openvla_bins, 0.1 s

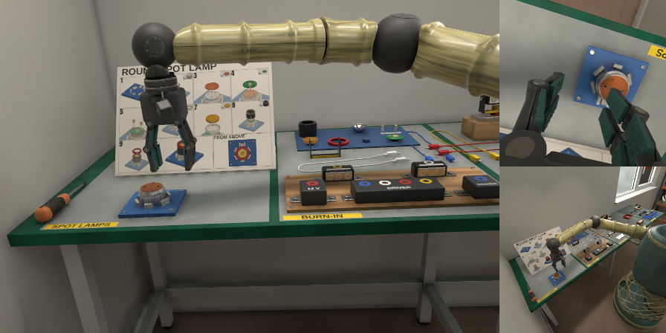R -162 -13 829, 7 93 36, -99 4 10, 60. Base. Camera 367, -7 -93 -35

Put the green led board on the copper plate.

149 125 131 128 128 128 137 128 128 128
